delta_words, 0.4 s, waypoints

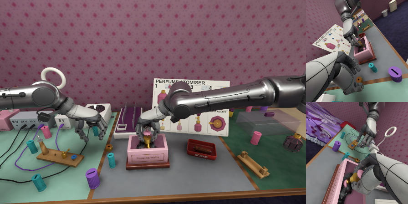R -21 388 445, -3 100 1, -97 -3 23, 19, tips 16 33 133, 26 69 135, 7 69 135, -11 47 60. L -238 372 432, 0 100 0, -92 0 -39, 35, tips 14 -25 134, 25 -77 136, 7 -76 135, -11 -44 71. Base. Camera 1300, 0 44 90, 100 0 0

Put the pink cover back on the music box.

R right 0 tipaway 0 open 3t500499500i500501500m500501500r500499500 L right 0 close 1t500500500m500500500r500500500 B500500500
